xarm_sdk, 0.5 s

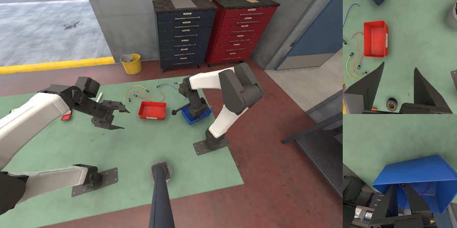R 232 -270 20, -22 -36 -91, 97 0 -24, 22. L 251 101 157, 9 -40 -91, -82 49 -30, 75. Camera -92 -21 634, 54 -17 -83, -30 -96 0
right.set_servo_cartesian([232.2, -269.6, 20.0, -165.4, 20.7, 95.5])
right.set_gripper_position(248)
left.set_servo_cartesian([250.6, 101.1, 157.1, -161.8, -16.6, -126.5])
left.set_gripper_position(850)

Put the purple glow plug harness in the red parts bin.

right.set_servo_cartesian([230.8, -271.7, 22.1, -164.9, 21.0, 96.1])
right.set_gripper_position(5)
